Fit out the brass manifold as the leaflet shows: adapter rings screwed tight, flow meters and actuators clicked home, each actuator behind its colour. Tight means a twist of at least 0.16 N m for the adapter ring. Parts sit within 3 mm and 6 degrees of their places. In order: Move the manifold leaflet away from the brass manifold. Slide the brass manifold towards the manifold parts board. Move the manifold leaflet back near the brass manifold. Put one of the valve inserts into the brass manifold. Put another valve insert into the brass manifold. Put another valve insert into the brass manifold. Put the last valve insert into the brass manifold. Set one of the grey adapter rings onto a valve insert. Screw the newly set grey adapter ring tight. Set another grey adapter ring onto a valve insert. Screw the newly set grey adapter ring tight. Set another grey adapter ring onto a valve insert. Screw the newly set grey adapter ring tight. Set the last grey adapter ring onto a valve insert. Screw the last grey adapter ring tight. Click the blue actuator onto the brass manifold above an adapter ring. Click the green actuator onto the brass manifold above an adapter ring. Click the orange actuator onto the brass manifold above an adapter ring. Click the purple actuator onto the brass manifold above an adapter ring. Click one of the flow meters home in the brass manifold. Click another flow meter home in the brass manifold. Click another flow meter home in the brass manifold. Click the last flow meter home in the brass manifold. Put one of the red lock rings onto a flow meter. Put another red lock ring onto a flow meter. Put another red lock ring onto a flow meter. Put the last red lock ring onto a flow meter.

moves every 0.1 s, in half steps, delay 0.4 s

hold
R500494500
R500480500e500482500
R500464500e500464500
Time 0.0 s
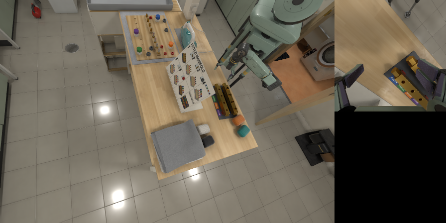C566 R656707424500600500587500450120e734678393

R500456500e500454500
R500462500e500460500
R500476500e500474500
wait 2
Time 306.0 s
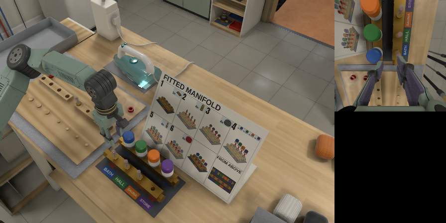C550 R453712401501600500436500423034e380669447

R430506586
R430506586
R430508586
R430510586
R430512584e412502494
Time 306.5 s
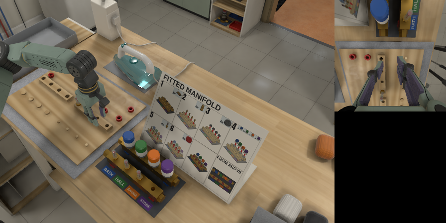C550 R435713424501600499436500423034e356674457

R430514584e414496488
R434516582
R440520576
R454524560e450508490
R468524538e462486484
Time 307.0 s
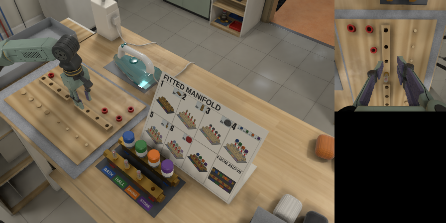C550 R417715446500600499436500423034e333679460

R486514516e480482488
R496506506
hold
R500500500
R500502500
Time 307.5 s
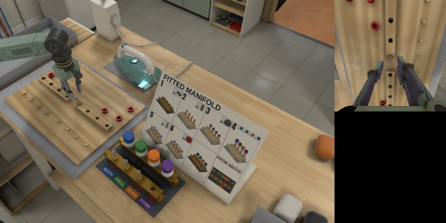C550 R405721461500600499436500423034e318681458

R498518498
R498536498
R498548498
R500546500
R500536500
R500524500
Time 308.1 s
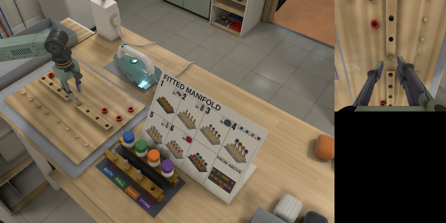C550 R405722462500600500436500423034e317680457

hold
hold
hold
R500500500500500500465
hold
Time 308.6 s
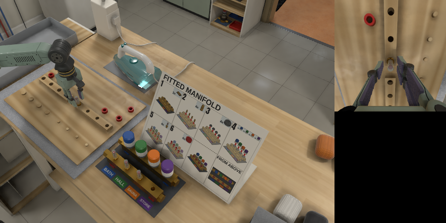C550 R405732462500600500436500423034e315685458

hold
hold
hold
hold
hold
hold
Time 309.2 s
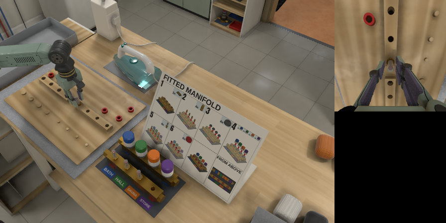C550 R405733462500600500436500423024e315685459

hold
hold
R500488500
R500470498
R510456488
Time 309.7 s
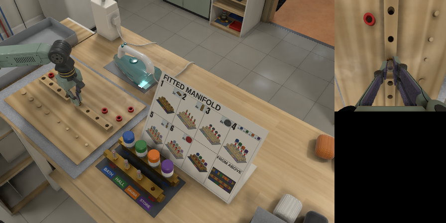C550 R405733462500600500436500423012e315685459

R526454470
R544454448
R558456432
R568458422
R572462416
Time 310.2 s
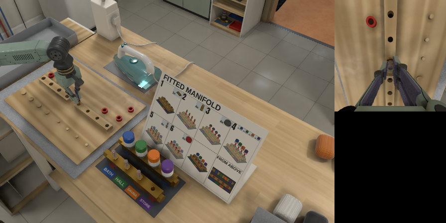C550 R405727461500600500436500423012e316683458

R572464414
R572468416
R570470418e594492496
R572472414e600498492
R574476414e596488482
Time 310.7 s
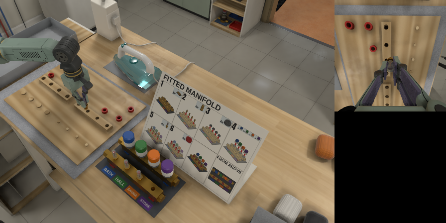C550 R420716443500600500436500423012e332673458

R574476412e602490476
R574478414e604504474
R574482414e600500466
R574484414
R574486412
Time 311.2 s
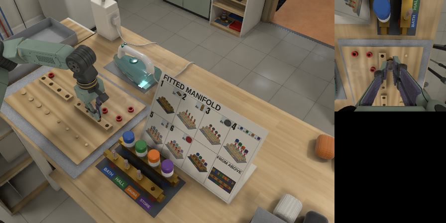C550 R438709421500600500436499423012e357668454

R574490412
R574496414
R576500412e594520438
R576506412e592528434
R574518414e582524428
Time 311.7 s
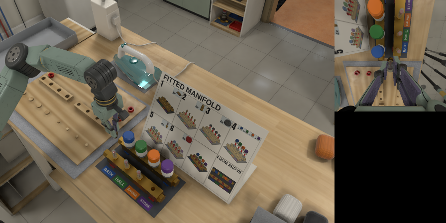C550 R457704398499600500436499423012e382666443

R572530416
R564546426
R556564436
R540570458
R522564478
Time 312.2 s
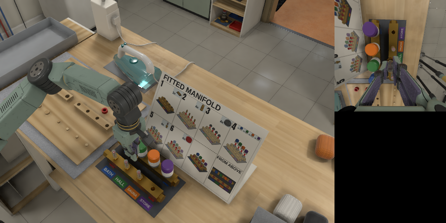C550 R476705375499600500436499423012e405669425

R508544494500500498500
R502522500
hold
hold
hold
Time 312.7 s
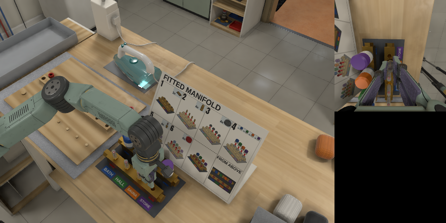C550 R487719361500600500436500423012e416676414

R500508504
R500518506
R500526506
R500526502
R500524502
R500518502
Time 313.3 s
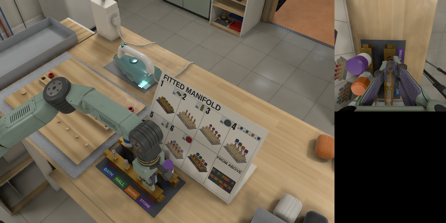C550 R488722361500600500436500423012e416678415

R498514500
R498514500
R498514502
hold
hold
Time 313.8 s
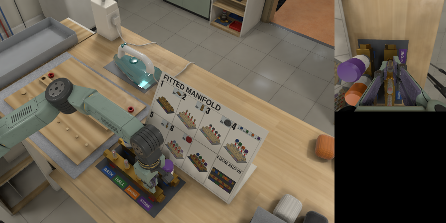C550 R488728362500600500436500423012e417680416

R498506502
R498500502500500502520
hold
hold
hold
hold
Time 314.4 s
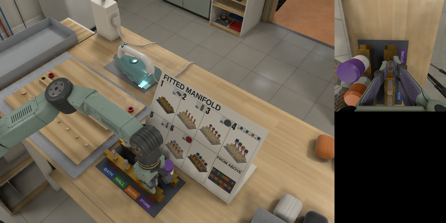C550 R488728362501600500436500423012e417680416

hold
R500494500
R500476500
R500452502500500500512
R494426512
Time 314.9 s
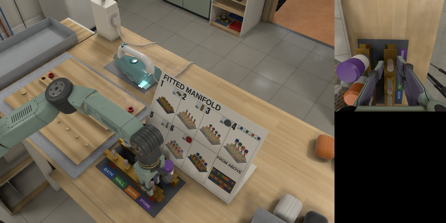C550 R488728362500600500436500423032e417680417

R486412526
R474420554
R462442580
R456468596
R452482600
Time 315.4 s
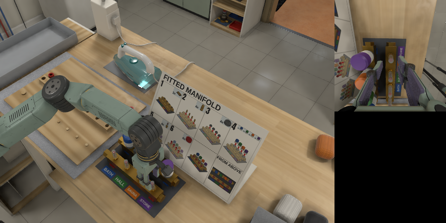C550 R487717363500600500436500423042e416676415

R450496602
R450504604
R452514602
R454520602
R454524598
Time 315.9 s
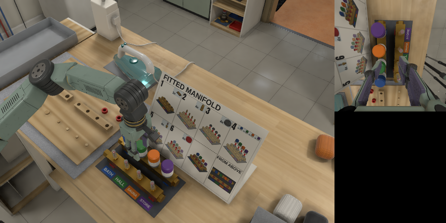C550 R477706385501600499436500423044e404670428

R454528598
R452534600
R454538596
R456546594
R458552590
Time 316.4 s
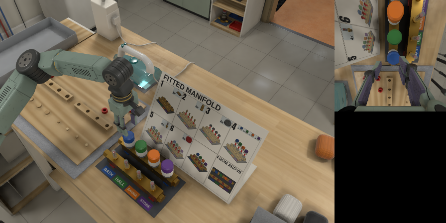C550 R465710411501600499436500423044e387673445

R462562582
R468566568
R478562546
R488548524
R496528508
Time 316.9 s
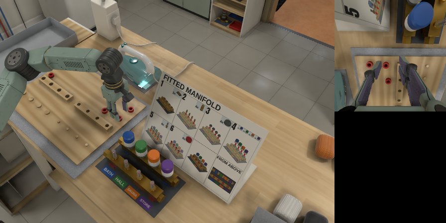C550 R454721436500600499436500423044e370680456

hold
hold
hold
R498514498
R498530496
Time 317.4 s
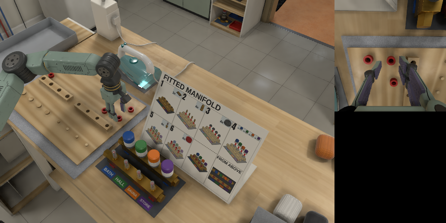C550 R450734444500600499436500423044e362688461

R498532498
R500520500
hold
hold
R500500500
R500502500500500500460
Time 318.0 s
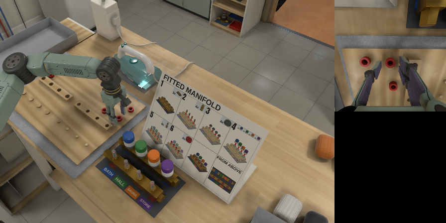C550 R450738444500600500436500423044e362690461

R500502500500500500460
R500500500500500500460
R500498500500500500461
hold
hold
hold
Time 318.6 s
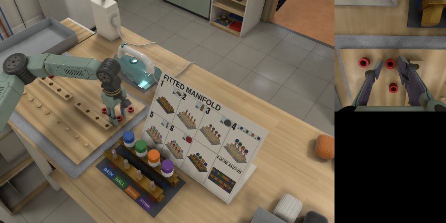C550 R450739444500600500436500423039e362690461

hold
hold
hold
R500490498
R500470496
